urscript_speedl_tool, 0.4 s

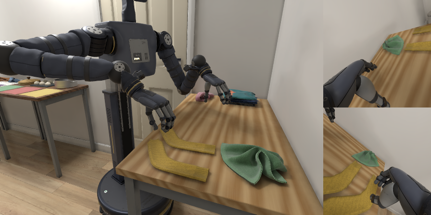R -4 249 540, 16 98 -7, 91 -17 -37, 30, tips 15 24 124, 21 69 125, 4 69 125, -13 70 122, -28 71 109. L 251 253 825, 9 99 -14, -54 17 82, 96, tips 15 12 123, 21 -104 125, 4 -107 126, -13 -107 121, -28 -105 102. Base. Camera 1172, -1 32 95, 100 2 0

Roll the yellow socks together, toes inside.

speedl(in_tool([-0.018, 0.077, 0.037, 0.09, 0.01, 0.00]), a=5) # right
rq_move(170) # right
set_thumb([0.001, -0.004, 0.000]) # right
set_index([0.000, 0.002, 0.000]) # right
set_middle([0.000, 0.002, 0.000]) # right
set_ring([0.000, 0.003, 0.000]) # right
set_little([0.000, 0.004, 0.000]) # right
speedl(in_tool([0.173, 0.012, 0.020, -0.08, 0.02, 0.23]), a=5) # left
rq_move(19) # left
set_thumb([-0.001, -0.022, 0.002]) # left
set_index([0.000, 0.024, 0.001]) # left
set_middle([-0.002, 0.019, -0.001]) # left
set_ring([0.000, 0.021, 0.000]) # left
set_little([0.001, 0.017, 0.009]) # left
set_base([0.000, 0.000, 0.000])
